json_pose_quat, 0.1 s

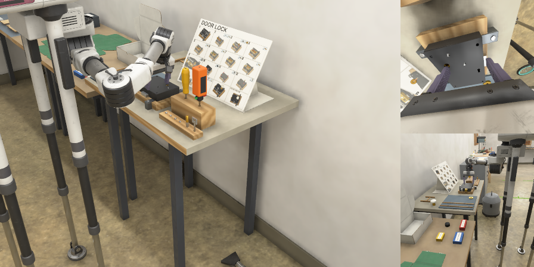R 510 -106 962, 0 29 -96, -100 -1 0, 84. Base. Camera -352 -1497 1691, 53 68 -51, 79 -62 0
{"arm": {"position": [0.510, -0.106, 0.962], "rotation": [0.104, -0.704, 0.694, 0.106], "gripper": 0.084}, "base": [0.000, 0.000, 0.000]}

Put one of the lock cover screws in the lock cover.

{"arm": {"position": [0.510, -0.106, 0.970], "rotation": [0.104, -0.705, 0.694, 0.106]}}
